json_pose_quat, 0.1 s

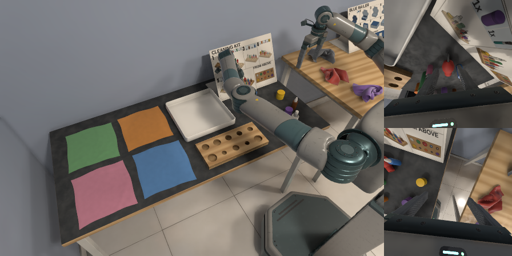R 612 -340 998, 0 0 -100, 0 -100 0, 128. L 713 14 868, -35 -31 -88, 67 -74 0, 59. Base. Camera -34 849 1810, 56 -35 -75, -56 -83 -4
{"right": {"position": [0.612, -0.340, 0.998], "rotation": [0.001, -1.000, 0.000, 0.001], "gripper": 0.128}, "left": {"position": [0.713, 0.014, 0.868], "rotation": [0.084, 0.906, 0.347, -0.227], "gripper": 0.059}, "base": [0.000, 0.000, 0.000]}

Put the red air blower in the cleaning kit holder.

{"right": {"rotation": [0.000, -1.000, 0.000, 0.000]}, "left": {"position": [0.703, 0.006, 0.844], "rotation": [0.085, 0.906, 0.347, -0.227]}}
